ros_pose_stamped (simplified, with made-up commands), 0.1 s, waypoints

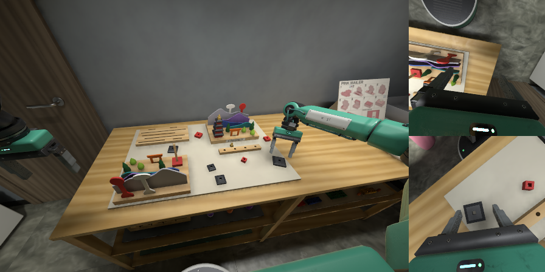R 540 -457 78, -38 22 -90, 48 88 1, 74. L 431 364 255, 0 0 -100, 0 100 0, 110. Base. Head -9 39. Camera 139 -14 566, 76 -12 -63, -16 -99 0
right_pose: {position: {x: 0.5397, y: -0.4568, z: 0.0780}, orientation: {x: -0.242, y: -0.944, z: -0.060, w: 0.214}}
right_gripper: {position: 0.0738}
left_pose: {position: {x: 0.4313, y: 0.3636, z: 0.2554}, orientation: {x: -0.001, y: 1.000, z: -0.001, w: 0.001}}
left_gripper: {position: 0.1100}
base: {forward: 0.0000, left: 0.0000, turn_left: 0.000}
head: {pan: -0.161, tilt: 0.681}

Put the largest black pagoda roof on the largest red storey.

right_pose: {position: {x: 0.5362, y: -0.4710, z: 0.0592}, orientation: {x: -0.221, y: -0.950, z: -0.054, w: 0.213}}
left_pose: {position: {x: 0.4313, y: 0.3635, z: 0.2554}, orientation: {x: -0.001, y: 1.000, z: 0.000, w: -0.001}}
base: {forward: -0.0003, left: 0.0002, turn_left: 0.000}
head: {pan: -0.175, tilt: 0.681}
